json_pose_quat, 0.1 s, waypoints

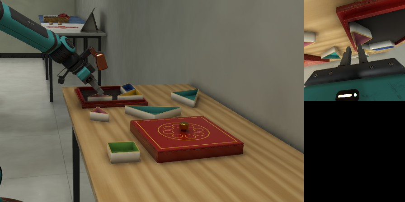R 576 -61 69, 55 -37 -75, 56 83 0, 20. Camera -533 -1137 458, 78 57 -27, 60 -80 4
{"arm": {"position": [0.576, -0.061, 0.069], "rotation": [0.341, 0.275, 0.893, -0.104], "gripper": 0.020}}

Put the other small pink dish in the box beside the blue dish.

{"arm": {"position": [0.566, -0.068, 0.073], "rotation": [0.342, 0.233, 0.906, -0.087], "gripper": 0.022}}
